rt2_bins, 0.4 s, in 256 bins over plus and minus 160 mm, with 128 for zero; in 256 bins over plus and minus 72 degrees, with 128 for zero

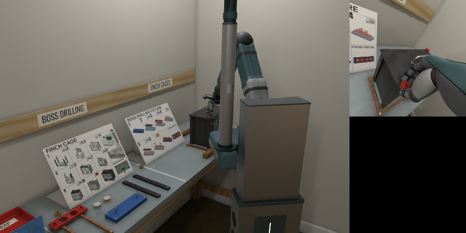R 598 107 237, 5 19 -98, 100 -9 3, 16, tips 11 30 124, 23 60 124, 4 64 125. Base. Camera -1096 453 798, 95 -7 -31, -8 -100 -2

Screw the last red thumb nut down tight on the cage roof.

0 128 129 128 128 128 128 205 120 103 137 130 139 132 128 139 131 128 128 128
